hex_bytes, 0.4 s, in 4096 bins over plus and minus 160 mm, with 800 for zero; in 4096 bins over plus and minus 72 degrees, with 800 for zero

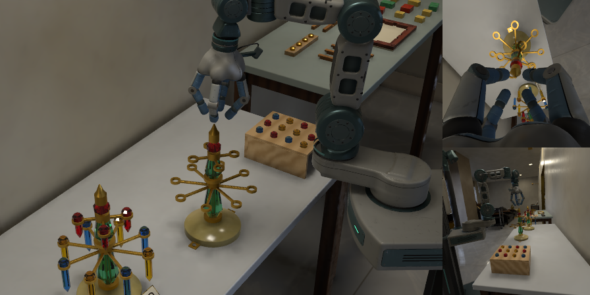R 5 784 1419, -9 100 -4, -22 -5 -97, 39, tips 0 -29 158, 29 0 157, 0 29 158, -29 0 157. Base. Camera 1142, 1 53 85, 100 -2 0

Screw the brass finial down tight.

7D78148DC81D8914A5C15800800800800800800800800800800800800800800800
